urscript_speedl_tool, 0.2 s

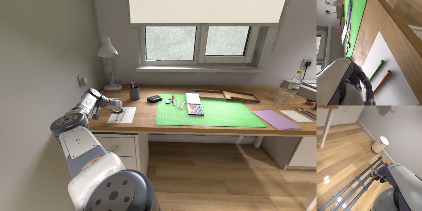R 572 170 -25, 0 100 0, 96 0 29, 96, tips 15 -12 123, 21 106 124, 4 106 125, -13 107 122, -28 104 102. L -256 449 824, -11 78 62, -99 0 -17, 0, tips 17 -38 105, 19 -50 107, 7 -44 67, -10 -41 60, -21 -41 54. Base. Head 73 26. Camera 470, 0 43 90, 100 0 0

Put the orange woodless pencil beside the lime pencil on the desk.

speedl(in_tool([0.000, 0.000, 0.000, 0.00, 0.00, 0.00]), a=5) # right
rq_move(0) # right
set_thumb([0.000, 0.000, 0.000]) # right
set_index([0.000, 0.000, 0.000]) # right
set_middle([0.000, 0.000, 0.000]) # right
set_ring([0.000, 0.000, 0.000]) # right
set_little([0.000, 0.000, 0.000]) # right
speedl(in_tool([-0.002, 0.001, -0.002, 0.00, 0.00, 0.00]), a=5) # left
rq_move(255) # left
set_thumb([-0.001, -0.008, 0.004]) # left
set_index([-0.001, 0.008, -0.005]) # left
set_middle([0.000, 0.000, 0.000]) # left
set_ring([0.000, 0.000, 0.000]) # left
set_little([0.000, 0.000, 0.000]) # left
set_base([0.000, 0.000, 0.00])
set_head([0.00, 0.00])
